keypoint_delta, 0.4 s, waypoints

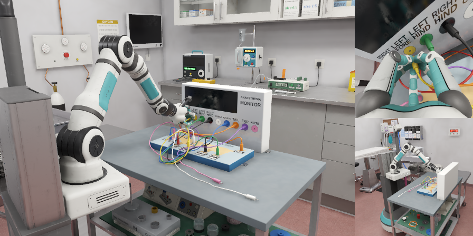R 56 420 1570, 59 45 67, -29 89 -35, 10, tips 0 -12 143, 11 -4 143, 10 10 143, -9 9 143, -10 -4 142. Base. Camera 537, -1 26 97, 100 2 0

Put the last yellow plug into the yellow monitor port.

R502500502497509497503491503t500510494i485505490m489487490r512487489l514505491 B500500500
